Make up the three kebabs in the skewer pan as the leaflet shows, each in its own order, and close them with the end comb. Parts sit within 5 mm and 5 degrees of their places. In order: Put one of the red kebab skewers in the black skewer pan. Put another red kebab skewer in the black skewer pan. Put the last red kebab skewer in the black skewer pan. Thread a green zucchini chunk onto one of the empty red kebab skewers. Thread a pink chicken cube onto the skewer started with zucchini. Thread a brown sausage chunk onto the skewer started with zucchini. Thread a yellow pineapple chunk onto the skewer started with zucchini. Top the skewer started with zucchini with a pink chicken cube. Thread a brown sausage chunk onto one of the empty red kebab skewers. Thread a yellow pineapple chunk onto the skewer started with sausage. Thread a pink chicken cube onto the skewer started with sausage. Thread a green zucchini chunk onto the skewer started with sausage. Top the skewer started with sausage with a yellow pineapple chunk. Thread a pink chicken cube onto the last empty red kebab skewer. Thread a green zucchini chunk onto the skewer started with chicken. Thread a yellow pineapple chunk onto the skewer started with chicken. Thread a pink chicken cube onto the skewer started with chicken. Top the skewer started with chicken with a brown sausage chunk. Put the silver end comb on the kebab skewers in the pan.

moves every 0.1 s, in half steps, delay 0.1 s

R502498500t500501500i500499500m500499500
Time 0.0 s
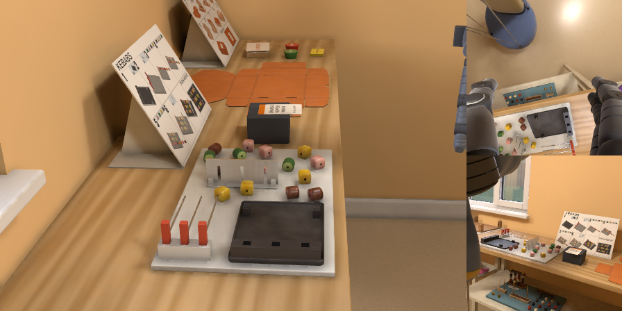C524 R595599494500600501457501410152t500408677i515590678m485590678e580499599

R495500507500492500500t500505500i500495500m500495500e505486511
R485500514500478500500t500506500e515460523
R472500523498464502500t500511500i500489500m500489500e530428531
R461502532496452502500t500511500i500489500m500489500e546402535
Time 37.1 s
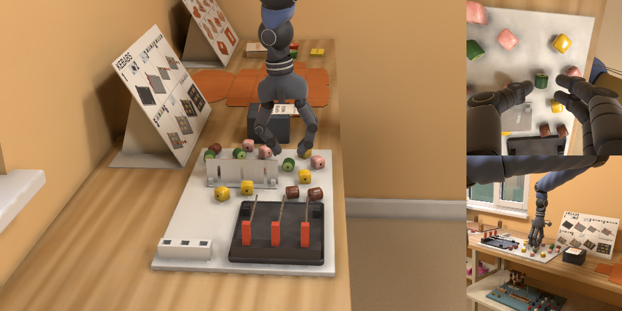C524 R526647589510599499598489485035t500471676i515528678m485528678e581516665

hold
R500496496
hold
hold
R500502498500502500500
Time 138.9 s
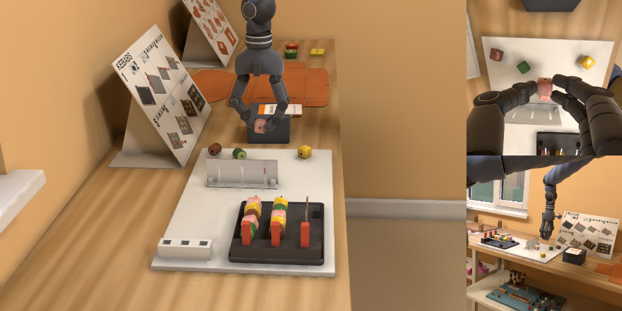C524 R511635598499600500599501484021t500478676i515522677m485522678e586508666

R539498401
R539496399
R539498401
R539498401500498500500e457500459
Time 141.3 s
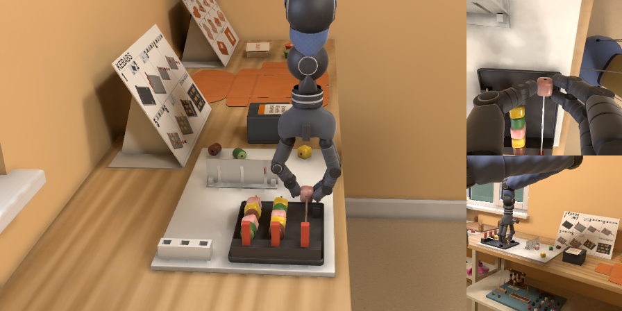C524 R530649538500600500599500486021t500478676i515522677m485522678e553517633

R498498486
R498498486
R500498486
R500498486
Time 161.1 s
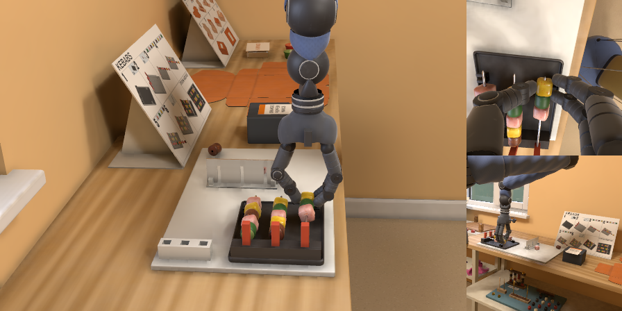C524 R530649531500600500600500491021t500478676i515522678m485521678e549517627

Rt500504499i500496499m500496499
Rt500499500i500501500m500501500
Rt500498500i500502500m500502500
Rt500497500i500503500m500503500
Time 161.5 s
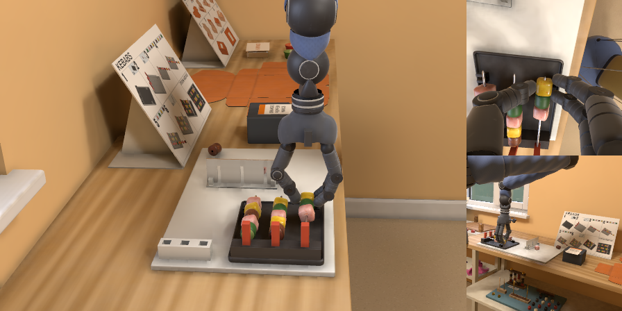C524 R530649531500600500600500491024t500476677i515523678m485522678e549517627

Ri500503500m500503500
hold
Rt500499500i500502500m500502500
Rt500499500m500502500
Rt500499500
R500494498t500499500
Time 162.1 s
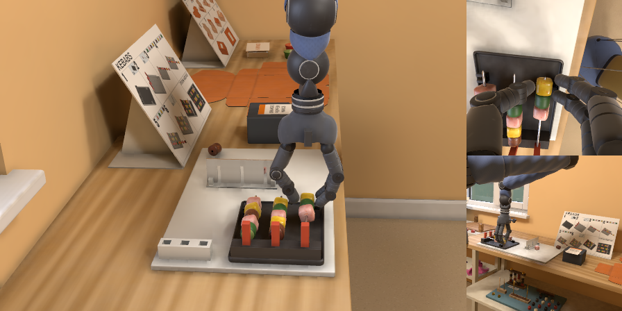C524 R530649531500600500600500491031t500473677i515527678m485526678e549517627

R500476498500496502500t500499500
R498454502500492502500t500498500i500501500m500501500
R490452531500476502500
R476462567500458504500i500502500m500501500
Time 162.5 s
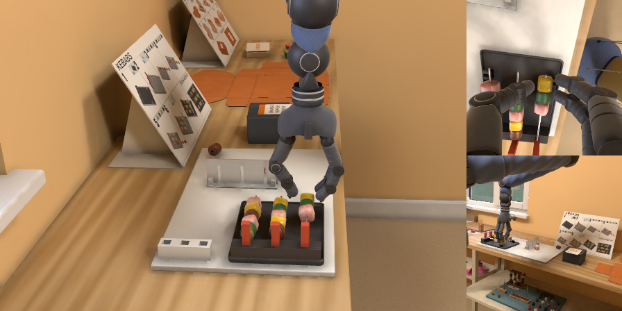C524 R529644532499600500600501494033t500472677i515527678m485527678e551513628

R466478589499450506500t500499500i500501500e558476570
R465490595499448508500e561484571
R463496595499448508500e561496571
R462498593499448506500e563502573
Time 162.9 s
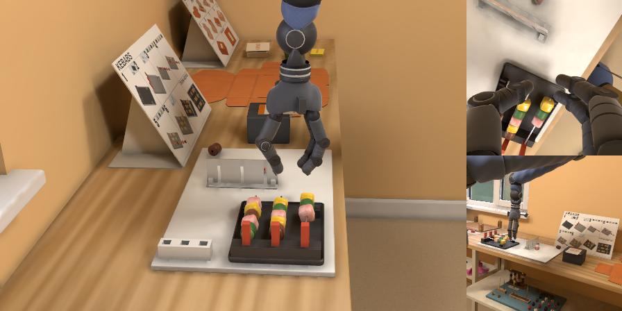C524 R522639550495600498596505529035t500470677i515528678m485528678e563507642

R463498595499446506500e565504571
R465498595497446506500e564506567
R464506593497448506500e559512562
R467518584497452506500e548518549
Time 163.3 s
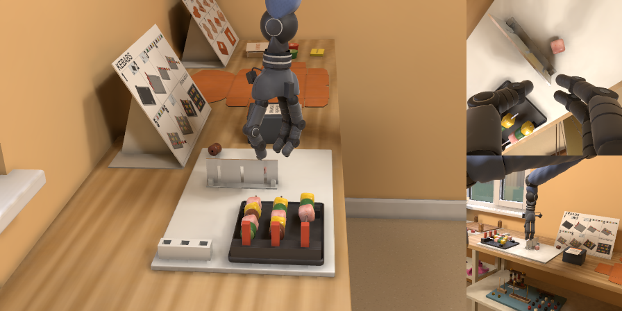C524 R514639571493600493576510564036t500470677i515528678m485528678e576507657

R477530559496460504500
R485534530498470504500
R495524511500484502500
hold
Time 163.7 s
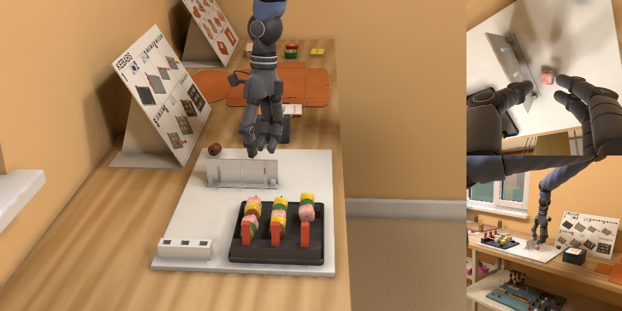C524 R508645585493599488552514584036t500470677i515528678m485528678e583511664

hold
hold
R502516496500504502500t500498500i500502500m500502500
R501536494500508500500
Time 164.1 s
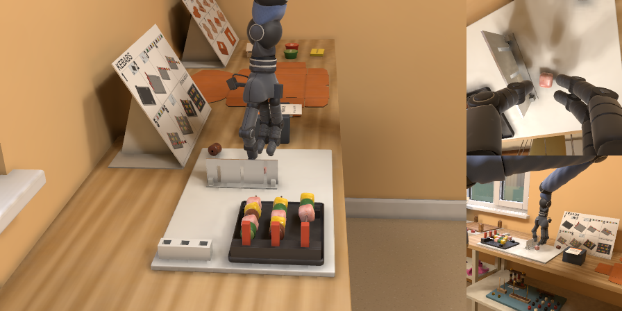C524 R508646585493599488551514585036t500470677i515528678m485528678e583512665

R504538496m500502500
R502530498
R502516498
hold
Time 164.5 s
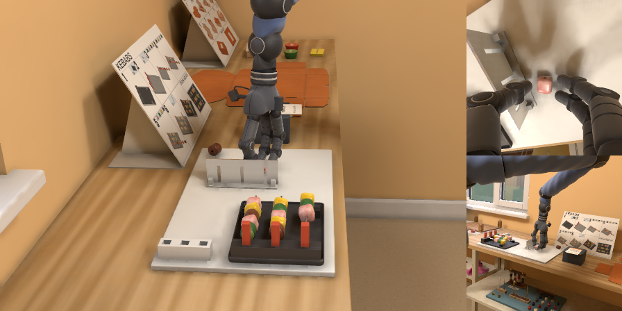C524 R509654585493599488554514583039t500468677i515530678m485530678e581517665

hold
Rt500505500i500495500m500495500
Ri500494500m500494500
Rt500505500
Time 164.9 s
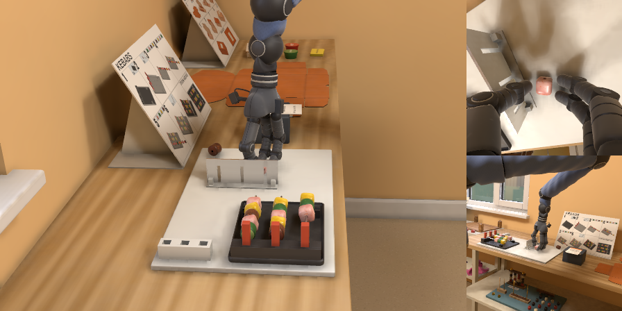C524 R509655585493599488554514583038t500469677i515530678m485530678e581518665

Rt500505500i500494500m500494500
Rt500505500i500494500m500494500
Rt500505500i500494500m500494500
Rt500503499i500498499m500497499
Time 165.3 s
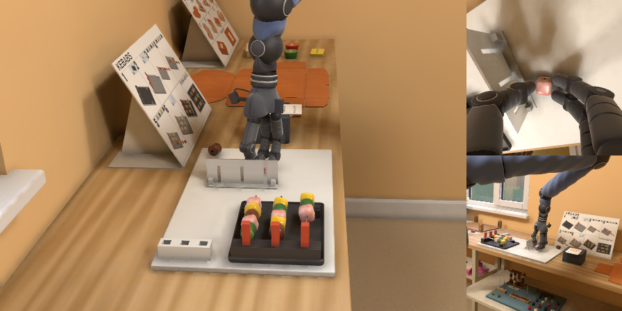C524 R509655585493599488554514583026t500475677i515523679m485523679e581518665

Rt500508497i500495498m500494498
Rt500513495i500491496m500491496
Rt500514494i500489496m500489496
Rt500514495i500489496m500488496
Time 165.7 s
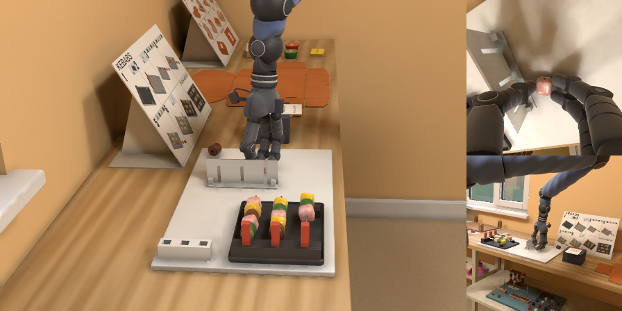C524 R509655585493599488554514583023t500476677i515522678m485522679e581518665

Rm500489496
hold
hold
R502472496500506500500
R503446494500512500500e512466499
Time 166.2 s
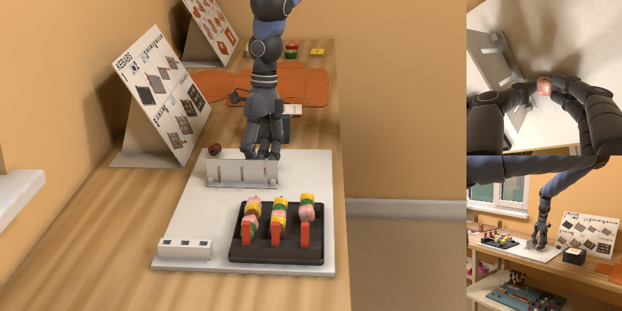C524 R509655585493599488554514583021t500477676i515521678m485521678e581518665

R512424481502528500500
R522418461504544498500
R533436436504552498500
R545462416502554496500
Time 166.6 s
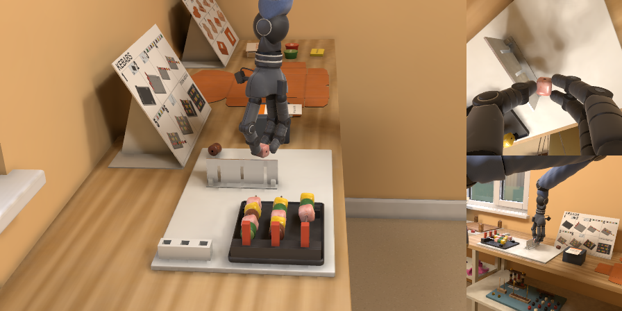C524 R511640581491599491570513570021t500477676i515521678m485521678e583509664

R551484405502554496500e455490455
R551496405502554496500e445492446
R551502403502554496500e441498442
R552510407500554496500e438512437
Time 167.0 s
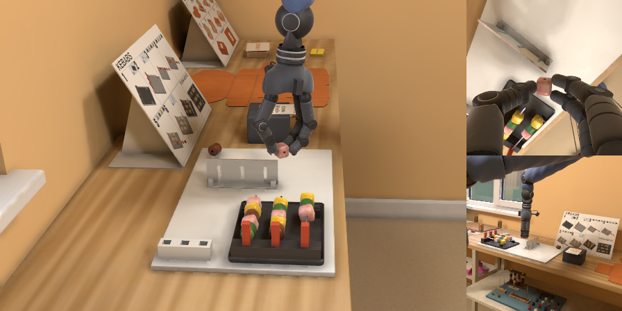C524 R521636562490599497593511536021t500477676i515521678m485521678e574505654

R542530415500552496500e437524439
R532548428499550494500
R519554452500538496500
R507546473500524498500
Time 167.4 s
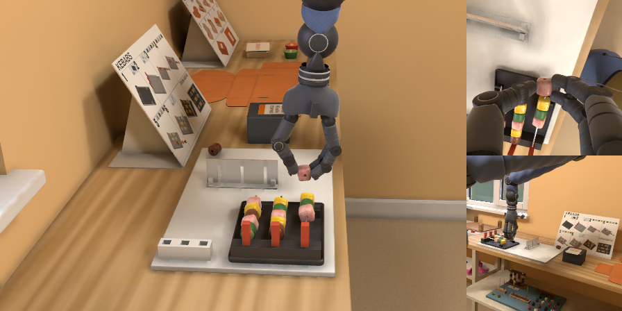C524 R531642545492600500600508497021t500477676i515521678m485521678e559509639

R503524490500512498500
hold
hold
R502498496
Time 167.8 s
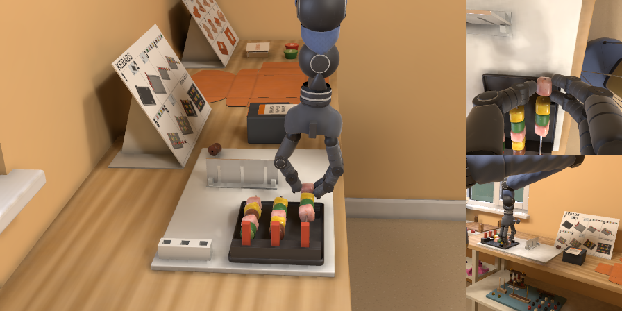C524 R531649542493600501599507486021t500477676i515521678m485521678e555515635

hold
R499500492
R499498488
R498498486
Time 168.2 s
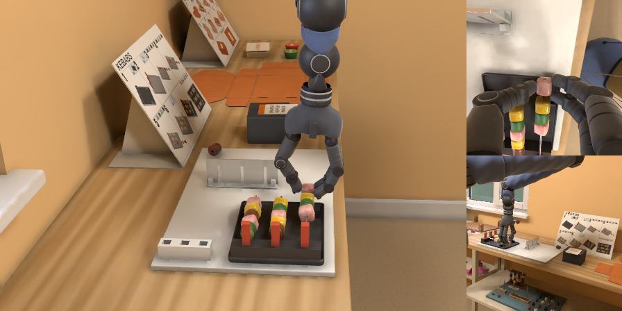C524 R531649541493600501599507486021t500477676i515521678m485521678e554515635

R498498486
R498498486
R498498486
R498498486
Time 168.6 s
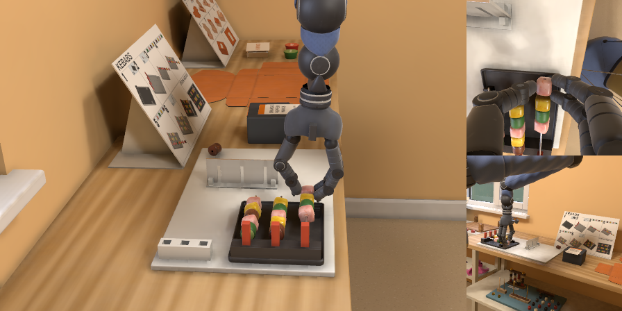C524 R531649538494600501599507486021t500477676i515521678m485521678e553515633

R498498486
R500496486
R500496486
R498498486
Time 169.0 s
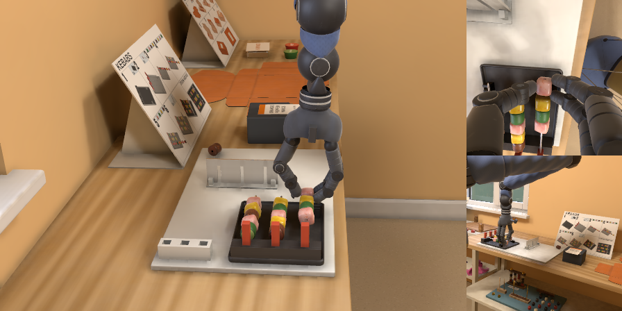C524 R531649536494600501599507486021t500477676i515521678m485521678e551515630

R498498486
R500498486
R500498486
R498498486
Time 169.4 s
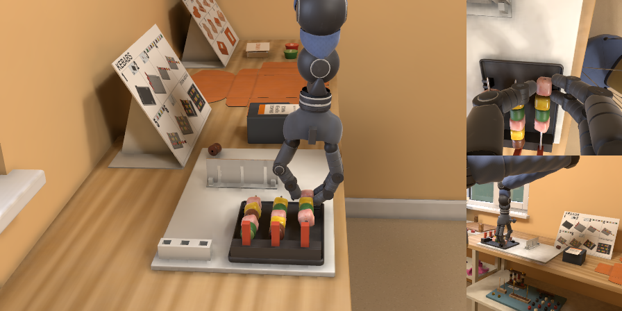C524 R530649534494600501599507486021t500477676i515521678m485521678e550516628

R498498486
R501498490
hold
hold
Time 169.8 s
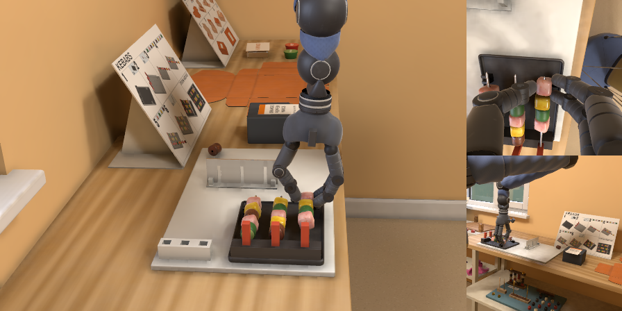C524 R530649531494600501599507486021t500477676i515521678m485521678e549516626

Rt500509497i500492498m500492497
Rt500503499i500498499m500498499
Rt500499500i500501500m500501500
Rt500498500i500502500m500502500
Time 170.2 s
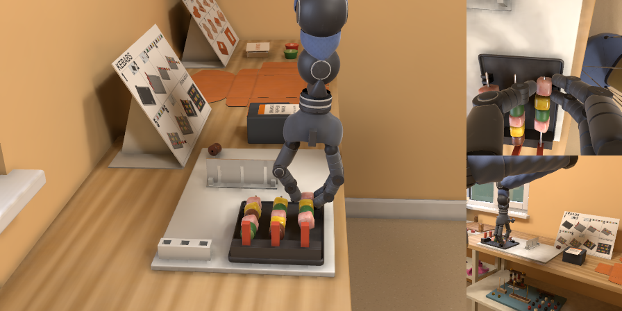C524 R530649531493600501599507486022t500477676i515521678m485522678e549516626

Rt500497500i500503500m500503500
Rt500497500i500503500m500503500
hold
Ri500502500m500502500
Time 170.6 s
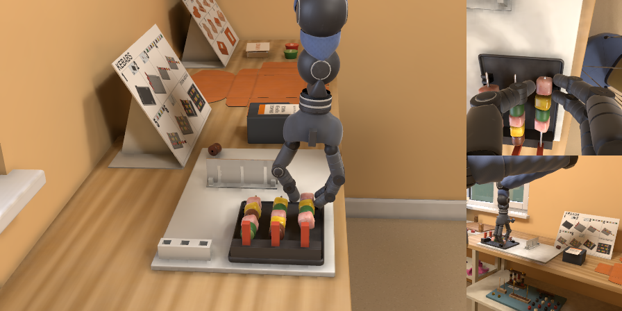C524 R530649531493600501599507486029t500473676i515525678m485525678e549516626

R500492496e502494504
R500472498i500501500e509478505
R496456504500502500500t500498500i500502500m500502500e518468514
R484454532500506500500
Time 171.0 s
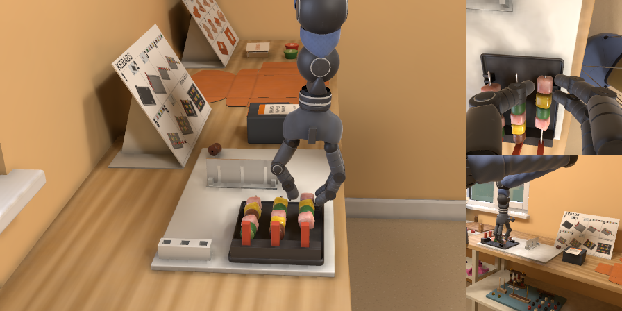C524 R530646531493600501599507486032t500472676i515526678m485527678e550513626

R467462560500508498500t500497500i500503500m500503500
R457478578500510498500i500502500m500502500
R451492584500510498500t500498500i500502500m500502500
R451498584500510498500e538504552
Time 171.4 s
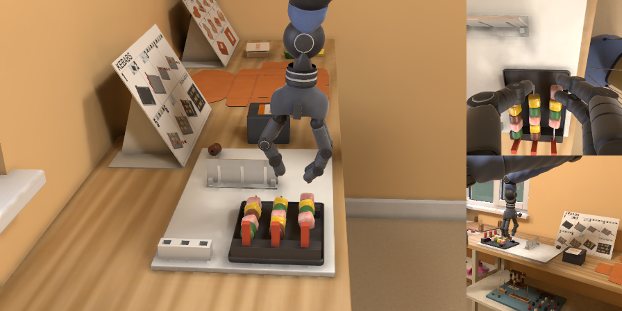C524 R523639543494600501598506480037t500469676i515529678m485529678e558509636

R451498582500510498500e535502544
R451496580500510500500e535504544
R453498582502510500500
R453498584502510500500
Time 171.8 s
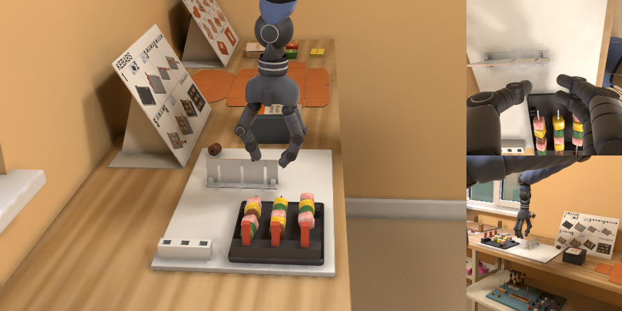C524 R512639562496600501596504473039t500468677i515530678m485530678e566509647

R451498584500510500500
R451498584500512500500
R453498584502512498500e518504520
R453496584502510498500e514502515
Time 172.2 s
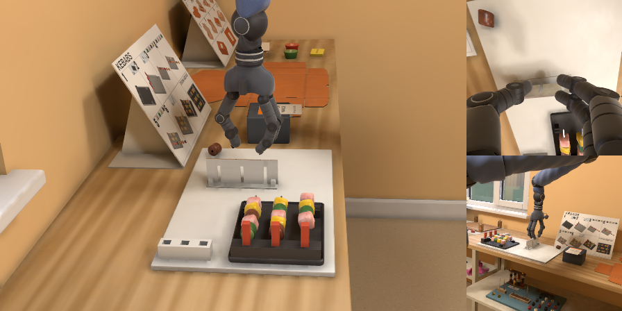C524 R501639581497600500594503465039t500468677i515530678m485530678e572511655

R451496582500510500500e514506517
R453498584500510500500
R455502582502510500500
R457514578502510500500
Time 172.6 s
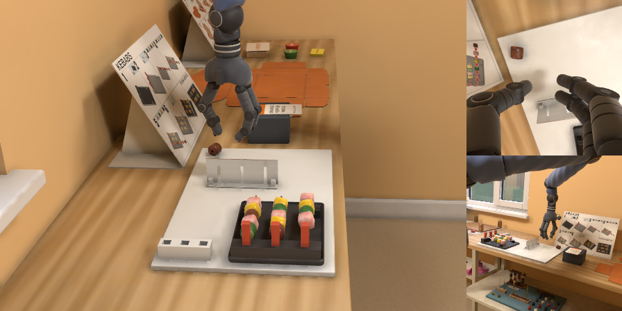C524 R491639600499600500591501458039t500468677i515530678m485530678e575512658

R461526567500508500500
R475534541500506500500
R488532518502506502500
R498518502
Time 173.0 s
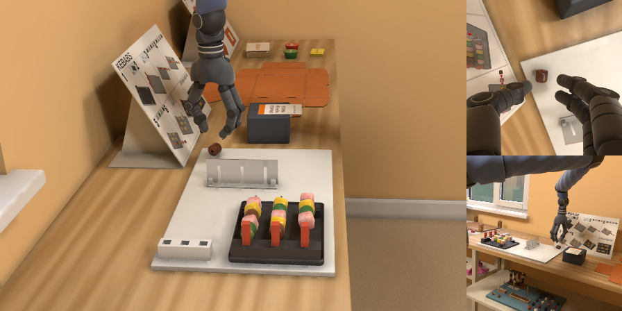C524 R482644615501600499588499453039t500468677i515530678m485530678e574517659

hold
hold
hold
R500518498500502500500
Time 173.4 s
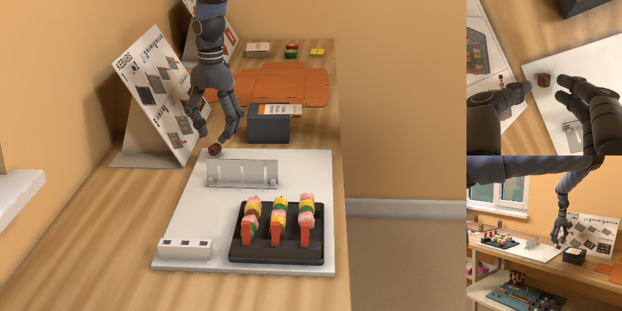C524 R482647615500600500587500451039t500468677i515530678m485530678e574519659

R500536496500504500500i500499500m500499500e487524495
R500540496t500503499i500497499m500497499
R500528496t500502500i500498500m500498500
R502514496t500503499i500497499m500497499
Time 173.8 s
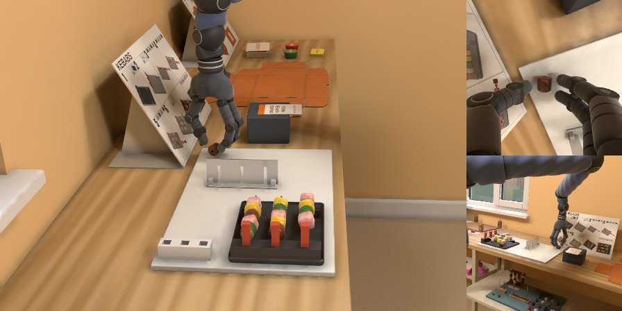C524 R482653615500600500586500450038t500469676i515529678m485529678e572522659

Rt500506499i500495499m500495499
Rt500500501i500501500m500501500
Rt500502501i500497501m500497501
Rt500503501i500497501m500497501
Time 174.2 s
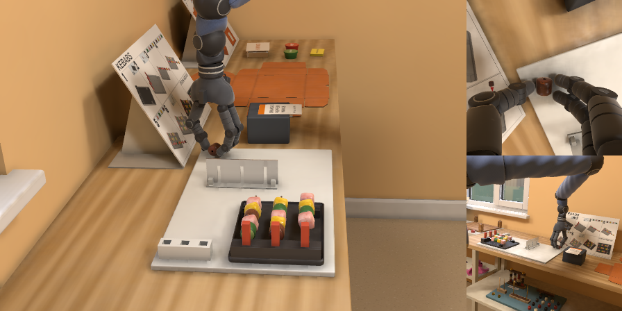C524 R482655615500600500586500450030t500473676i515525677m485526677e572524659

Rt500505500
R502498498t500505500i500494500m500494500
Rt500500499i500494500m500494500
Rt500503499i500497499m500497499
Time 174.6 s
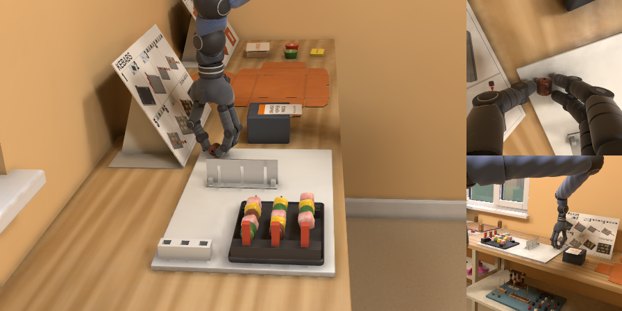C524 R482655615500600500586500450025t500476677i515523679m485523679e572524659

Rt500509497i500495498m500495498
Rt500515495i500492496m500492496
R500494498t500515495m500491497
R502474496t500514495i500490496m500489496
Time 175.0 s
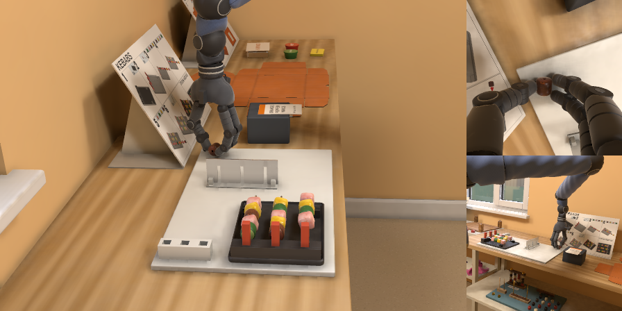C524 R482655615500600500586500450022t500477676i515522678m485522678e572524659

R503450494500498500500
R508426485500494500500
R519416474500492498500
R535430452502490498500e509456493
